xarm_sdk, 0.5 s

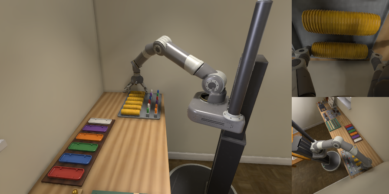R 717 -256 44, 5 -13 -99, 94 35 0, 140, tips 0 -83 177, 30 125 157, 0 80 179, -30 125 157. Base. Camera 16 959 660, 41 -81 -43, -89 -45 1
arm.set_servo_cartesian([716.6, -255.9, 43.8, -179.9, 7.9, 110.4])
arm.set_gripper_position(783)
arm.move_thumb(0.0, -83.2, 176.6)
arm.move_index(30.3, 124.6, 156.8)
arm.move_middle(0.0, 80.4, 178.8)
arm.move_ring(-30.3, 124.6, 156.8)
base.move(0.0, 0.0, 0.0)

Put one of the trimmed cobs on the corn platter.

arm.set_servo_cartesian([716.8, -255.5, 41.9, -180.0, 7.9, 110.4])
arm.set_gripper_position(677)
arm.move_thumb(0.0, -76.6, 178.0)
arm.move_index(30.3, 116.6, 163.2)
arm.move_middle(0.0, 66.4, 180.5)
arm.move_ring(-30.3, 116.6, 163.2)
base.move(-0.2, 0.0, 0.0)
